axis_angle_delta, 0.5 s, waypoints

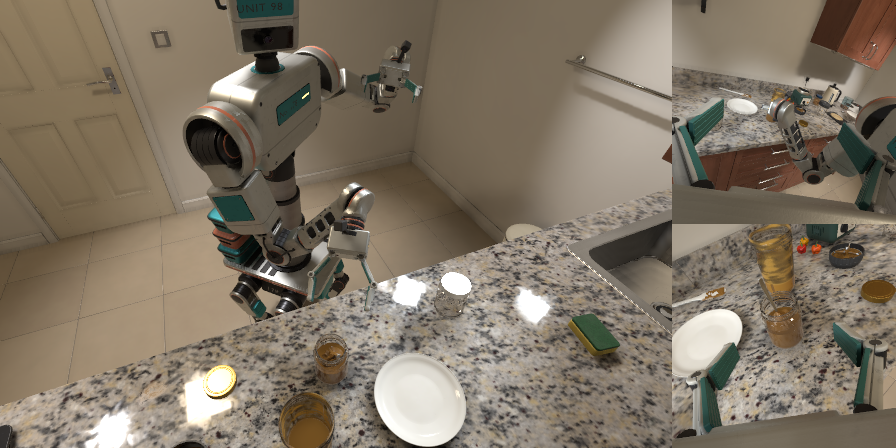R 467 -463 125, 17 -85 -50, -98 -21 1, 124. L 392 97 409, 20 -98 -7, -97 -21 14, 144. Camera 663 -922 821, -30 68 -67, 92 40 0

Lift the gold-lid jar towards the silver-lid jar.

right position: 1.9 -7.8 -6.0; rotation: 0.64 -0.77 -0.02 0.3; gripper: 11.5
left position: 0.0 0.0 0.0
